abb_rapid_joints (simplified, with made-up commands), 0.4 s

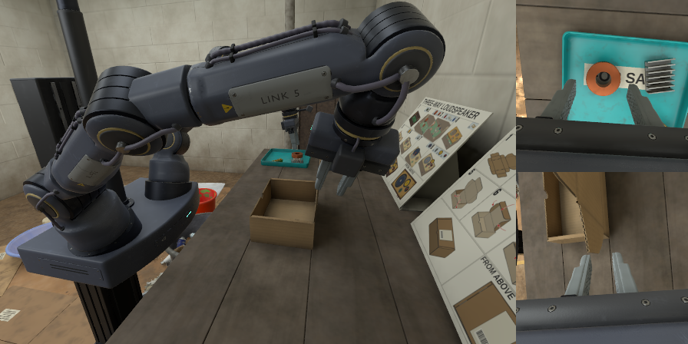R joints 6 56 27 27 -13 110 -76, 603 -177 1046, -20 47 -86, 97 -1 -22, 26. L joints 12 31 -40 75 16 58 -54, 474 538 922, 21 -1 -98, -4 -100 0, 64. Torso joints 460. Base. Camera 582 -580 1219, -23 90 -36, 97 24 -3
T_ROB_R: MoveAbsJ [6.0,55.9,27.5,26.7,-12.8,109.9,-75.8], v10, fine, tool0;
T_ROB_R: g_MoveTo 26.0;
T_ROB_L: MoveAbsJ [11.7,30.8,-39.7,75.4,16.2,57.8,-53.8], v10, fine, tool0;
T_ROB_L: g_MoveTo 63.9;
Set_torso [459.7];
Set_base [0.0,0.0,0.0];

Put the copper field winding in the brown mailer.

T_ROB_R: MoveAbsJ [6.0,56.0,27.5,26.6,-12.8,109.9,-75.8], v10, fine, tool0;
T_ROB_L: MoveAbsJ [13.1,33.2,-38.5,76.2,17.5,54.6,-54.5], v80, fine, tool0;
Set_base [-0.1,-0.1,0.0];
